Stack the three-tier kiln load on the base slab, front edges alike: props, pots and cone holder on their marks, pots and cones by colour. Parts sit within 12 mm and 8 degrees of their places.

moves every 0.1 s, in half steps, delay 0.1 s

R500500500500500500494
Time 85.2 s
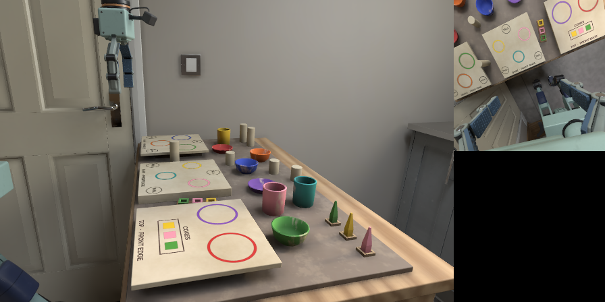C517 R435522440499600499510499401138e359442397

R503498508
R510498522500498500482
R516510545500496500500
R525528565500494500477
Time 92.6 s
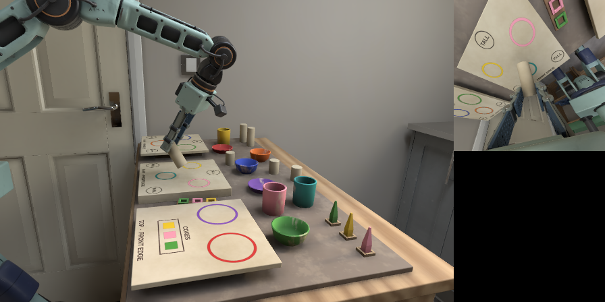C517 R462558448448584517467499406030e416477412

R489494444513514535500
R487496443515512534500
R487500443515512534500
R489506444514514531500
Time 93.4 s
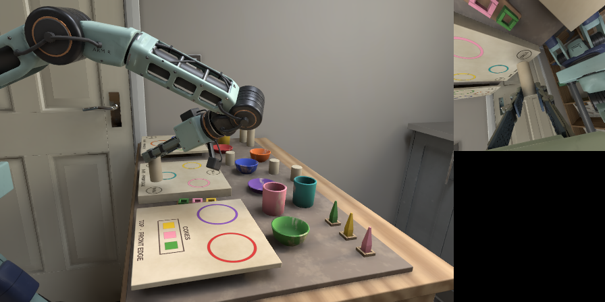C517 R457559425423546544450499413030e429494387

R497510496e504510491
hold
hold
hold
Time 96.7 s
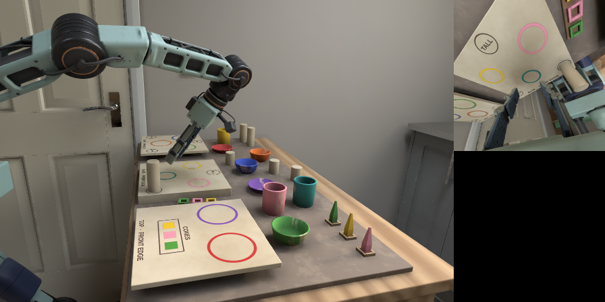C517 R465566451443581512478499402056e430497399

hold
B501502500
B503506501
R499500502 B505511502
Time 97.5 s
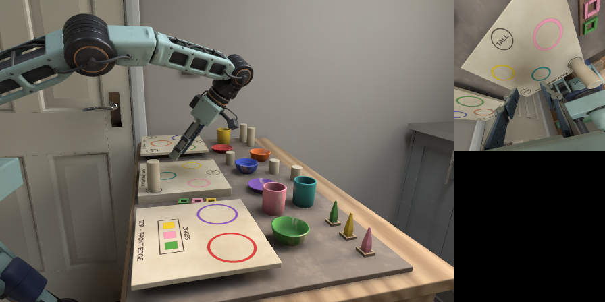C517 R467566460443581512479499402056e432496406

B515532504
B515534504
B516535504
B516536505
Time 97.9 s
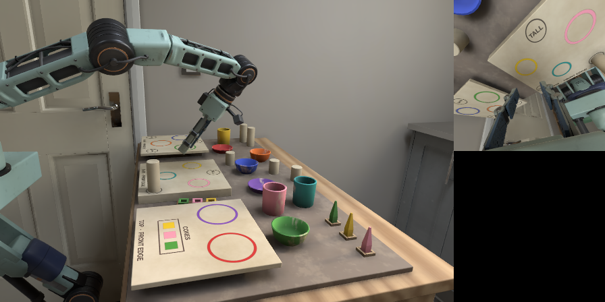C517 R471566476443581511480499402056e437496421

B517536505
B517537505
B517536505
B516535505
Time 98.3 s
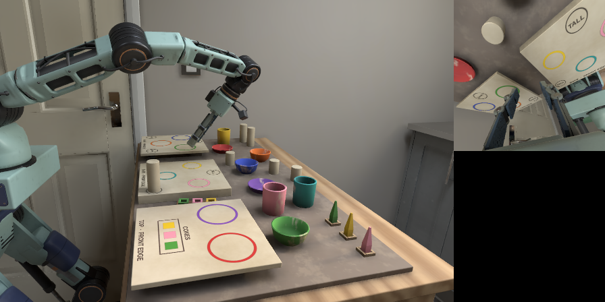C517 R476566495443581510481499402056e442496439

B515532504
B513529503
B512527503
B510523503
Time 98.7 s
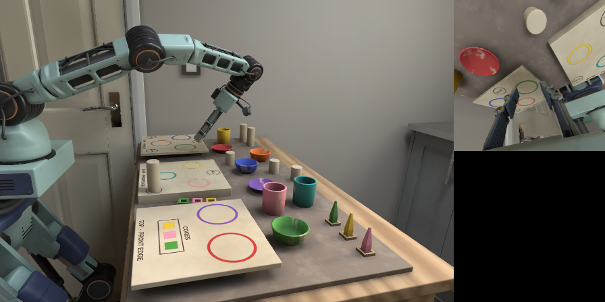C517 R479566511442581509483499402056e446496455

B508518503
B506514502
B504509501
hold
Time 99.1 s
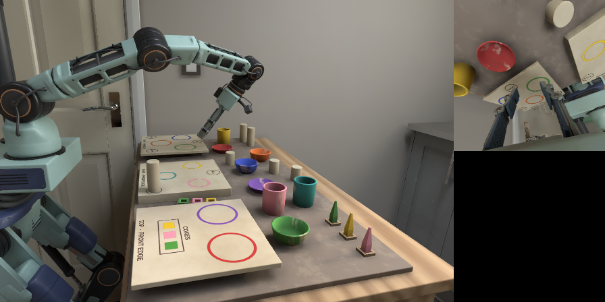C517 R481566520442581509483499401056e448496465

hold
hold
hold
R510492511499498493500
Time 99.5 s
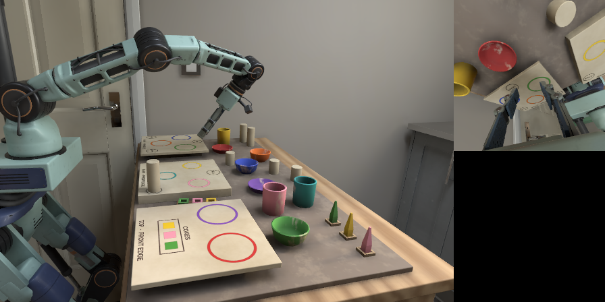C517 R481566520442581509483499401056e449496465

R521484525498496486505
R527484546497494479500
R530492558496494471509
R530496564495492467500
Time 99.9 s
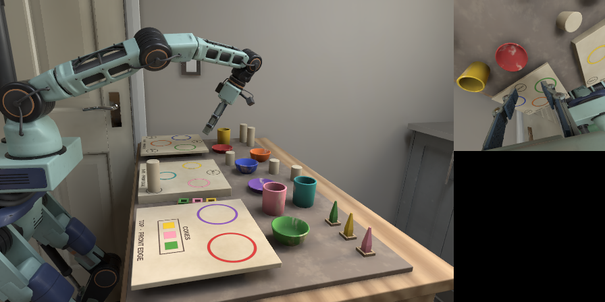C517 R486564527452588506486499401062e447496471

R528496568496492465504
R528498568498492466500
R531498567499492464503
R529500566498492466500
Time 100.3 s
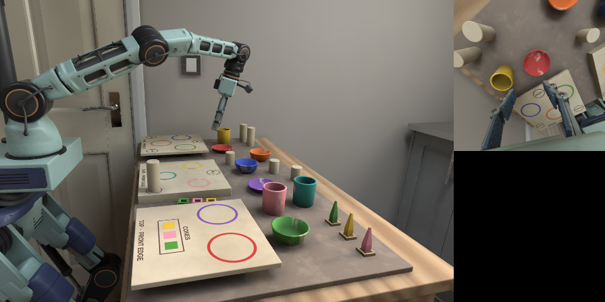C517 R492563541475597501492499400071e442493482

R526504563499492469500
R522510552501494474500
R517512534500496480500
R509510518501498489500
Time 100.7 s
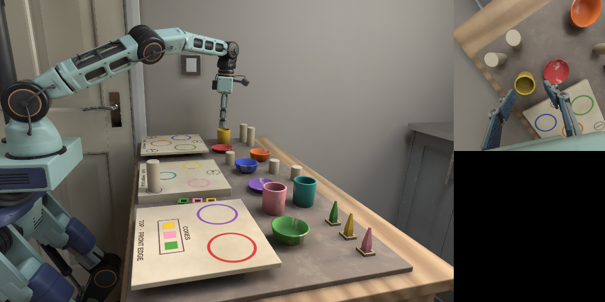C517 R497564553496600499497499400072e438492491

R503504508502498496503
R500500500
hold
hold
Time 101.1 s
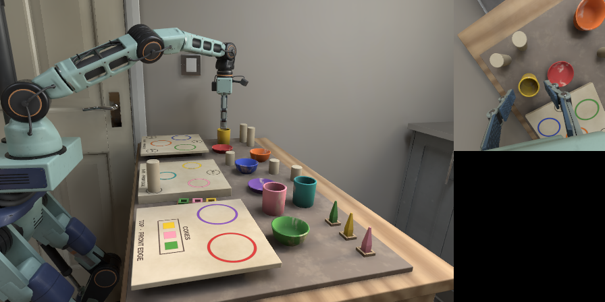C517 R498565555499600499499499400075e437492492

hold
R500524500
R502548501
R502548501
R500532500500502500500
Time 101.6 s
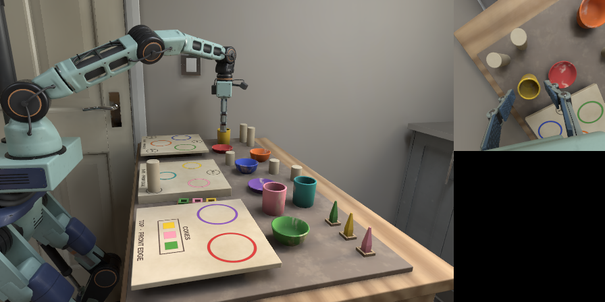C517 R498570555499600500499500400075e438493492

R498516499
hold
hold
R500498500500500500477
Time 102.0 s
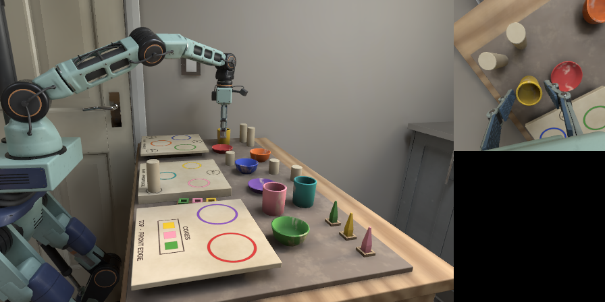C517 R498575555499600500498500400075e438494491

hold
hold
hold
hold
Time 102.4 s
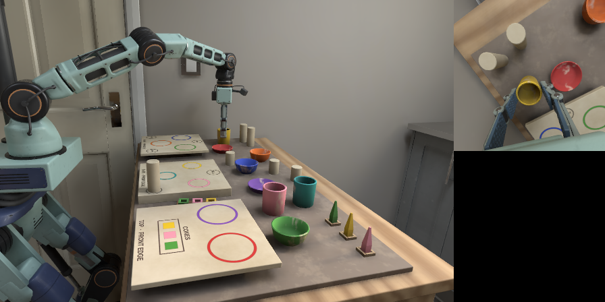C517 R498575555499600500498500400054e438494491

hold
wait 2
R498478495
R495456482e498474477
R487446452
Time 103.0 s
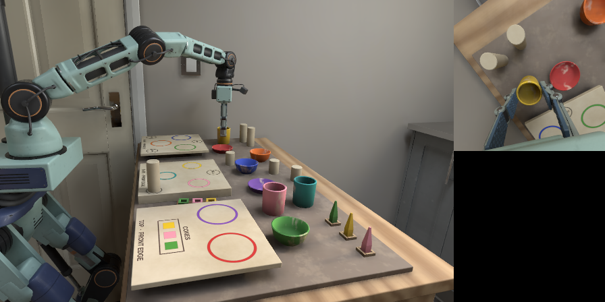C517 R497572554499600500498500400054e438493491

R479450422
R471460405
R470472398
R470484398
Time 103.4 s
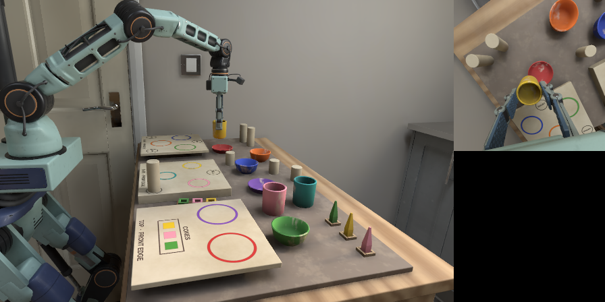C517 R492562537500600500498500400054e435477476

R470488398
R469492395e460448429
R468496393e459454432
R469498395e455460441
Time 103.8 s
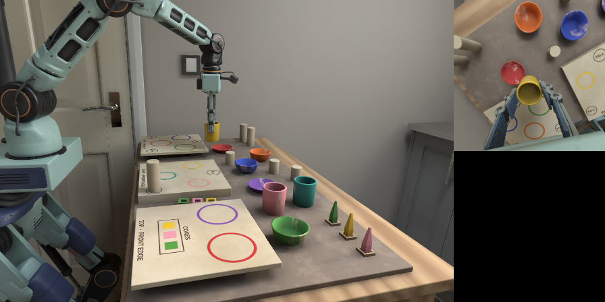C517 R486560515500600500498500400054e426463460

R470500398
R469502395
R471504396
R469508395
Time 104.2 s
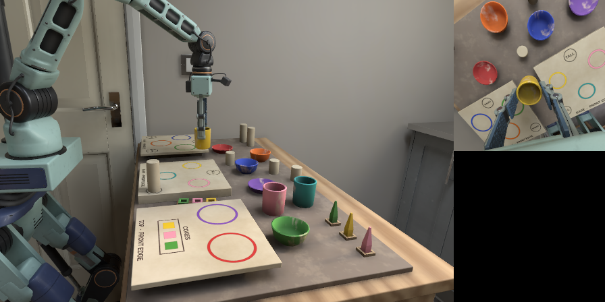C517 R479560492500600501498501400054e414454448

R470514402
R479520426
R485524451
R492518474
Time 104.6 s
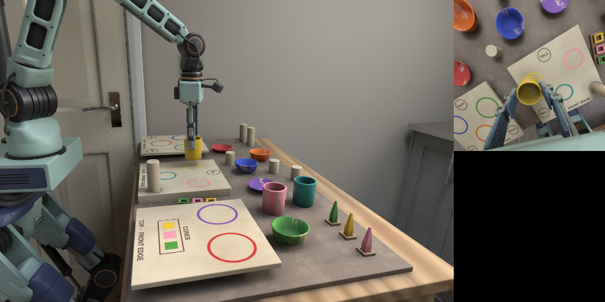C517 R474564474500600501498501400054e405450442

hold
hold
hold
hold
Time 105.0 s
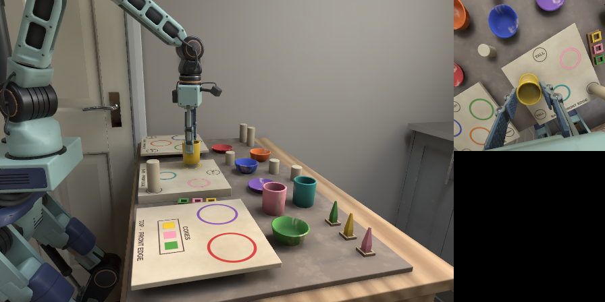C517 R473565472499600500498500400054e404450441

R502508501
R503514504
R501514503
R499510502500500500513
R500504500
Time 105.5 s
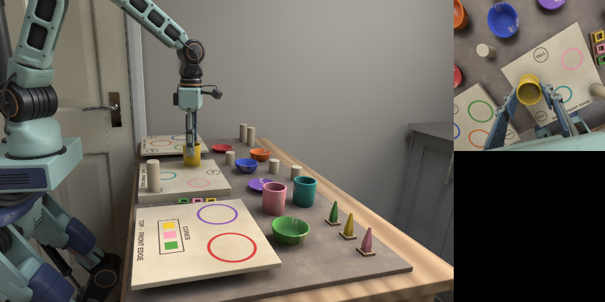C517 R474568472499600500498500400054e406450441

hold
hold
hold
hold
R500474500e489494495
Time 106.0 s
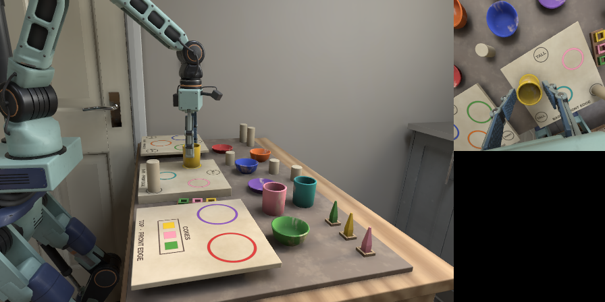C517 R474568472499600500498500400067e406451441

R501446503
R508430515499498497500
R520434533500494496497
R538458562499490493500
